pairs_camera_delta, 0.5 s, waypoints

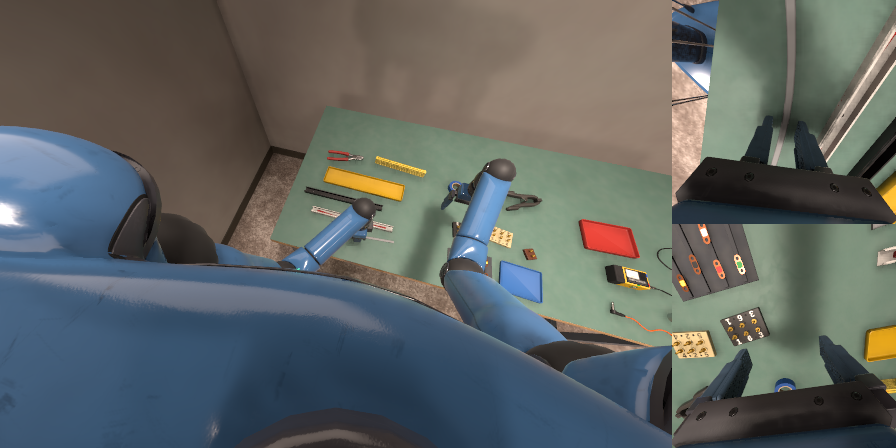R 450 -55 825, 0 39 92, -95 -28 12, 94. L 87 44 902, 0 40 92, 10 -91 40, 32. Camera 867, 0 -39 -92

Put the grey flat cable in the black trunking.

R: position x=+0 y=+0 z=+0 | L: position x=+0 y=+3 z=+8 rotation rx=+0.7 ry=+0.4 rz=+0.4 grip=-32
